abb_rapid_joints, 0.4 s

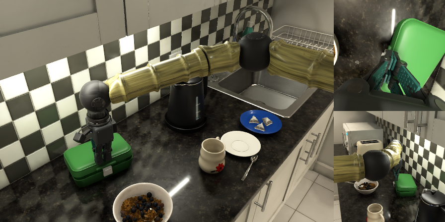R joints 89 51 81 69 91 79 -12, 892 -493 98, 4 -2 -100, 51 -86 3, 0. Torso joints 772. Camera 724 210 751, -4 -82 -56, -100 5 0
MoveAbsJ [89.0,50.9,81.4,69.1,91.3,79.5,-12.2], vmax, fine, tool0;
g_MoveTo 0.0;
Set_torso [772.3];

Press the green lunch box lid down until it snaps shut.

MoveAbsJ [87.2,50.3,81.2,67.4,92.1,78.4,-13.7], vmax, fine, tool0;
g_MoveTo 5.0;
Set_torso [770.6];
